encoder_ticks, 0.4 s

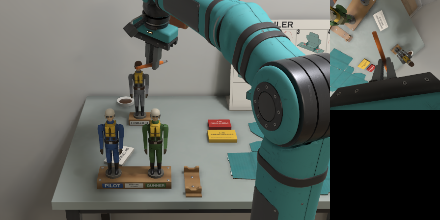R joints 18 -8 97 -1 77 54, 598 -179 266, 22 -9 -97, 93 31 19, 10. Base. Camera -282 534 718, 67 -58 -46, -65 -76 0
2255,1959,3156,2040,2919,2668,10,0,0,2048

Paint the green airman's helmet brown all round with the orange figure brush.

2241,2109,3001,2063,2950,2851,0,0,0,2048
